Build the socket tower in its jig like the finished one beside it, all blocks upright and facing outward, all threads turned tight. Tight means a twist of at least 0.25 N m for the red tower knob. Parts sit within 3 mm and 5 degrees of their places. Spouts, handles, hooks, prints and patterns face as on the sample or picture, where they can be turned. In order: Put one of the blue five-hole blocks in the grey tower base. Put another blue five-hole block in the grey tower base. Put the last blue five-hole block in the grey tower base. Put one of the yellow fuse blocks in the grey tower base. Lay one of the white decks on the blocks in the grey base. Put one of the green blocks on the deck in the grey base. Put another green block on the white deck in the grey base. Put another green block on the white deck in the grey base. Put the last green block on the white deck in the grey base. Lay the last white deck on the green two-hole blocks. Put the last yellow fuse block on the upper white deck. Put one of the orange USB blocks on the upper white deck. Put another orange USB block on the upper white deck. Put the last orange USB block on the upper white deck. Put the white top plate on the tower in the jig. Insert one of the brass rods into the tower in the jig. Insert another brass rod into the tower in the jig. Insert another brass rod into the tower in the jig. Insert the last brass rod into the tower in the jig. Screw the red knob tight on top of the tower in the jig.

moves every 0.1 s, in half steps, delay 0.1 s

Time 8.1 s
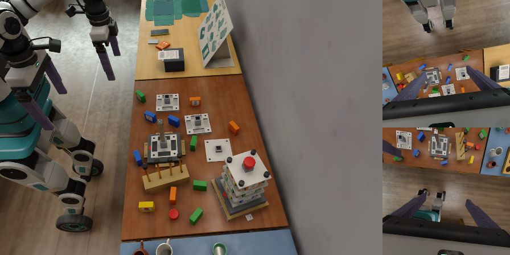C552 R401633369500600500504500400128e373580300 L429645432500600500496500600128e398590500

B551500500
B558500500
B561500500
B562500500
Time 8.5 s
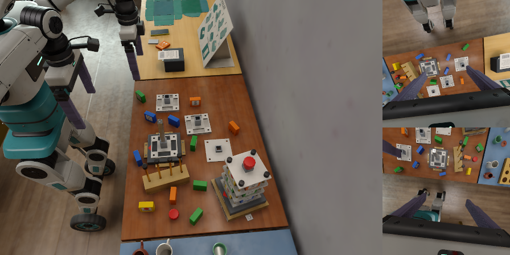C552 R424634370500600500504500400128e394580301 L452646433500600500496500600128e419590501

B561500500
B557500500
B551500500
B542500500
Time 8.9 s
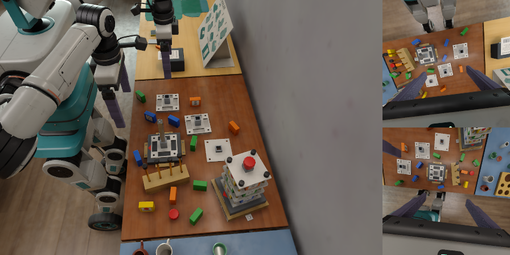C552 R451634371500600500504500400128e421580302 L479646434500600500496500600128e446590502

B532500500
B520500500
B508500501
B504500508
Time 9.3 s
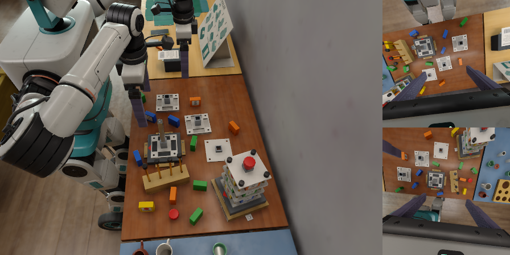C552 R464634372500600500504500400128e436580303 L492646435500600500496500600128e461590502

B508500518
B511500521
B508500513
hold
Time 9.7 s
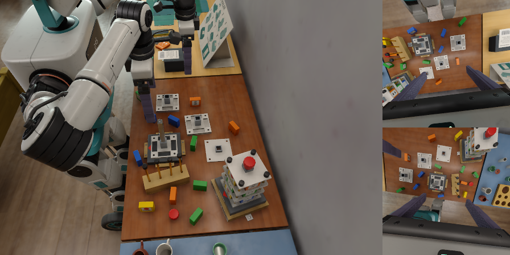C552 R469634376500600500508500400128e444580305 L494646440500600500491500600128e460590506

hold
hold
hold
hold
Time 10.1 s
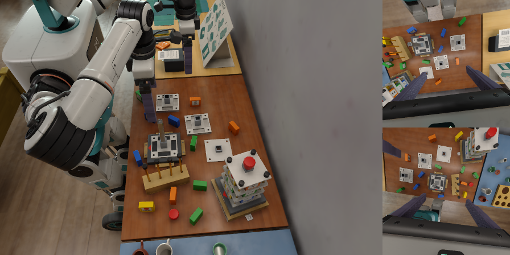C552 R469634376500600500508500400128e445580305 L494646440500600500491500600128e460590506

hold
E501501
E510515
E525537
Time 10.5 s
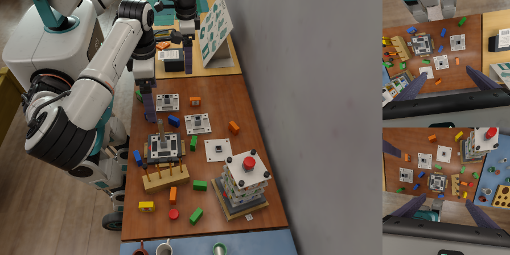C552 R469634376500600500508500400128e446580305 L494646440500600500491500600128e460590506

E536555
E535553
hold
hold
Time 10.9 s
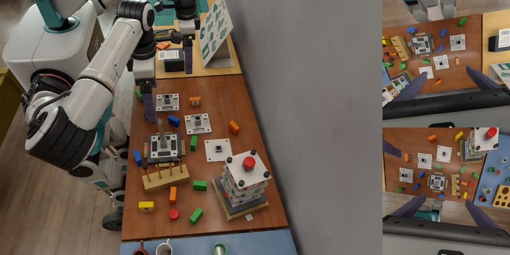C552 R469634376500600500508500400128e446580305 L494646440500600500491500600128e460590506

hold
hold
hold
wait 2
L484502499500498500460
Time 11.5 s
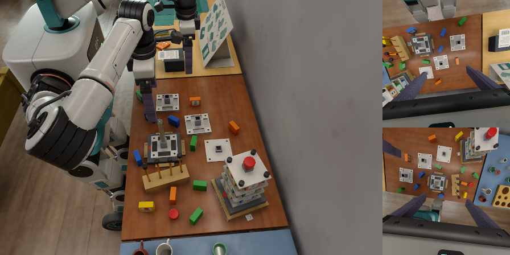C552 R469634376500600500508500400128e446580305 L494646440500600500491500600128e460590506

L466508497502492498460
L450524496504482498460
L440544495506474497500
L434558496506468497500
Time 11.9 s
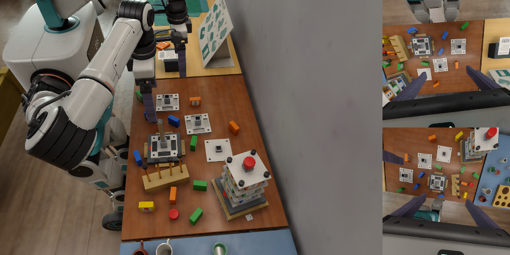C552 R469634376500600500508500400128e446580305 L485649439502600502482498598127e460590508

L430562496506466497460
L432566496506464495468
L432568494504464494500e505498484
L436570495504464494500e510502477
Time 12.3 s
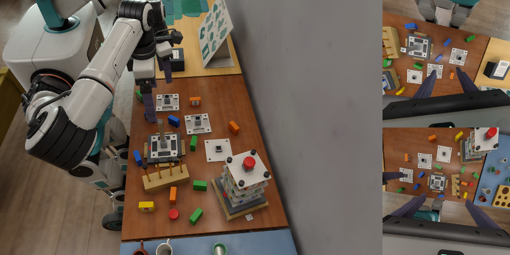C552 R469634376500600500508500400128e446580305 L470664438505600508457495590064e460591508

L440572495505464492500e517512469
L444576495505464492500e520516460
L450580496505466492500
L456584498505466492500
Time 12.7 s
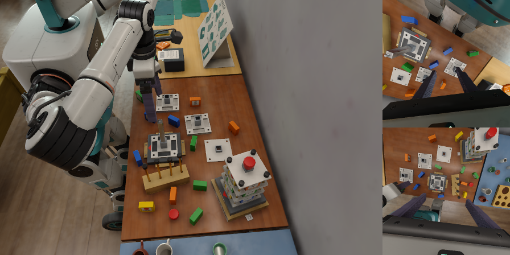C552 R469634376500600500508500400128e446580305 L457680437508599514434495575064e463593500

L462586499505464490500
L472586500503466490500
L478584498503468490500
L486574499503476492500
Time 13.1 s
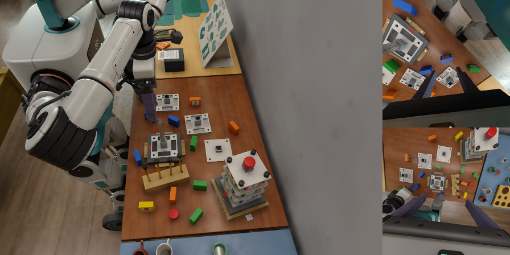C552 R469634376500600500508500400128e446580306 L450700437511597520417498555064e468601488

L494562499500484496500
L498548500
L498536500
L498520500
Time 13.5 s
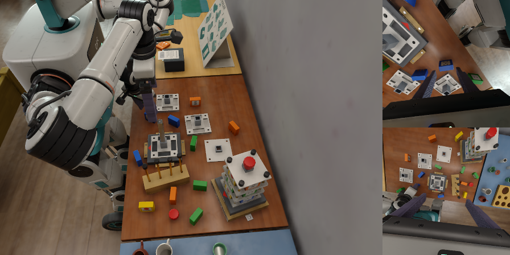C552 R469634376500600500508500400128e446580305 L448712437511597522411500546064e470611482

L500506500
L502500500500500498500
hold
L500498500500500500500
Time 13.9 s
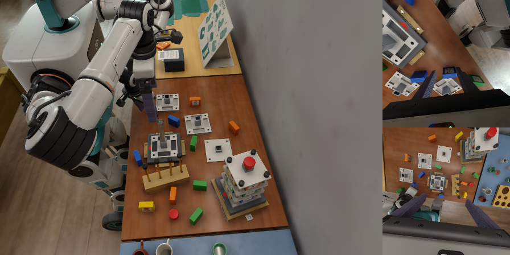C552 R469634376500600500508500400128e446580305 L448714437512597522411500547064e470613481

hold
L500500500
hold
L500500502
L501494510
L502490520500502500500
